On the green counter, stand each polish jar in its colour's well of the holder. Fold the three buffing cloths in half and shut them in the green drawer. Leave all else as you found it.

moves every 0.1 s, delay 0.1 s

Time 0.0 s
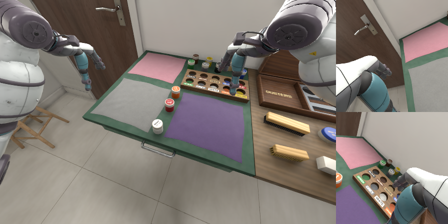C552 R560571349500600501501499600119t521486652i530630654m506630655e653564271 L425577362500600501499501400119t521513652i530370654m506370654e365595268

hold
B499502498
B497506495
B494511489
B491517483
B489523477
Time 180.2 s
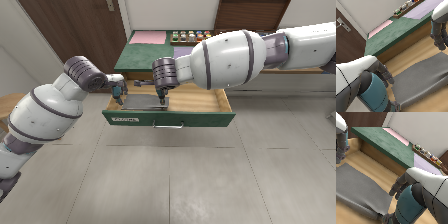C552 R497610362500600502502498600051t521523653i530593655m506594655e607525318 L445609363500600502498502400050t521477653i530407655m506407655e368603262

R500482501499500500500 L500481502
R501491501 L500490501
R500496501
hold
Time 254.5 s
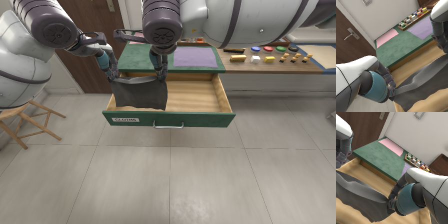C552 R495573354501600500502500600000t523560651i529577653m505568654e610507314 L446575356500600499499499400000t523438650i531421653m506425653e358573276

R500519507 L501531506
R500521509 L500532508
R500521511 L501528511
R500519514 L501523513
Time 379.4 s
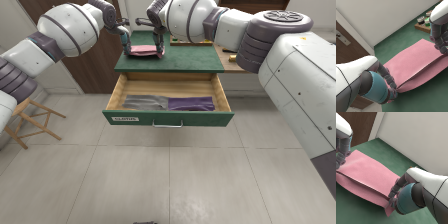C552 R488590443500600500502500600000t523565649i530582653m505577652e564532331 L439590445500600500498500400000t524446653i531426653m504437654e391550316

hold
hold
hold
hold
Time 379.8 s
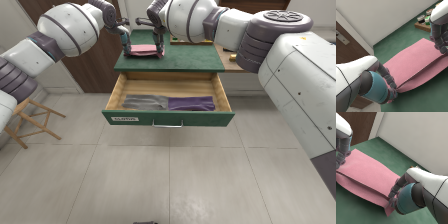C552 R488591443500600499502501600000t523565649i530582653m505577652e564532329 L439591444500600499498499400000t524446653i531426653m504437654e391550313

hold
hold
hold
hold
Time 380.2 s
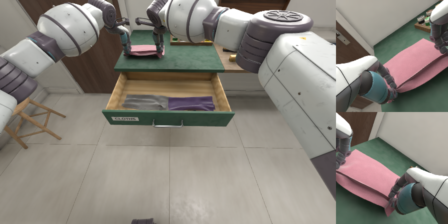C552 R488591443500600500502500600000t523565649i530582653m505577652e564532329 L439591444500600499498499400000t524446653i531426653m504437654e391550314

hold
R501498497 L501498497
R502496494 L502496494
R503493491 L502493490
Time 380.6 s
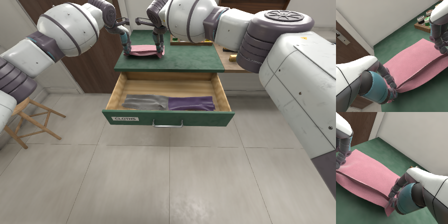C552 R488591442500600500502500600000t523565649i530582653m505577652e565532329 L439590444500600499498499400000t524446653i531426653m504437654e391550314

R504490488 L503491488
R504488484 L503489484
R504487481 L504488482
R505485479 L504485479
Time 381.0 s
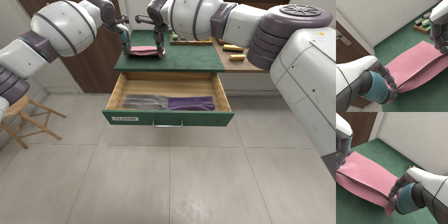C552 R490587437500600500502500600000t523565649i530582653m505577652e571529328 L440587438500600500498500400000t524446653i531426653m504437654e387550312

R505483476 L505483476
R505481474 L505481473
R505480472 L504481471e482492488
R504479470 L504480470e482490488
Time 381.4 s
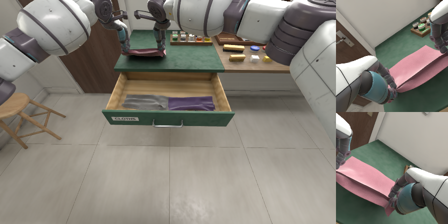C552 R491580427500600501502499600000t523565649i530582653m505577652e580525327 L442580429500600500498500400000t524445653i531426653m504437654e381549308

R504480470 L503480469
R504480470 L504480469
R504481469 L504481469
R504483468 L503483469
